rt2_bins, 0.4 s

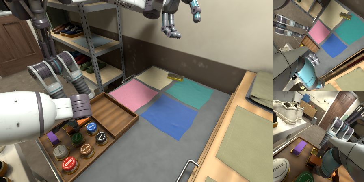R 314 -228 44, -9 1 -100, -97 20 9, 29, tips 21 32 153, 30 81 154, 6 81 155. L 701 102 482, 63 -50 -59, 68 -1 73, 59, tips 22 -18 153, 30 -97 154, 5 -98 155. Base. Camera 804 -412 606, -39 66 -64, 87 50 -2

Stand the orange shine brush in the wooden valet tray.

0 128 128 128 128 128 128 186 127 113 131 128 137 130 128 135 130 128 128 128 128 128 128 129 128 128 128 128 128 128 128 128 128 128 128 128
